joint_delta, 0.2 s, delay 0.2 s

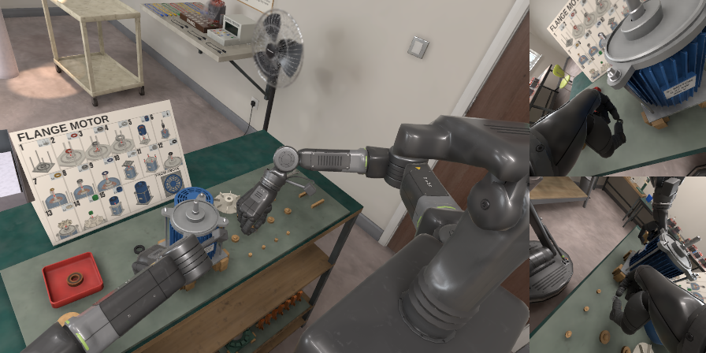R joints 81 49 -93 94 115 -60 -64, 433 -158 941, 0 0 -100, -14 99 -1, 0, tips 17 35 106, 19 55 108, 7 44 68, -10 41 61, -21 40 56. L joints 67 39 -83 121 34 -91 87, 432 117 939, 0 0 -100, -99 -13 0, 0, tips 18 -35 106, 19 -56 107, 6 -44 69, -10 -41 61, -21 -40 55. Torso joints 351. Base. Camera -4 337 1664, 52 -59 -62, -64 -75 17

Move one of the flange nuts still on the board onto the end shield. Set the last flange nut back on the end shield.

R560452540481549383469501t500502499i500498499m500500500r500500500l500500501 L571437557476586358571501t500499500i500501500m500500500r499500500l500500500 B500500500
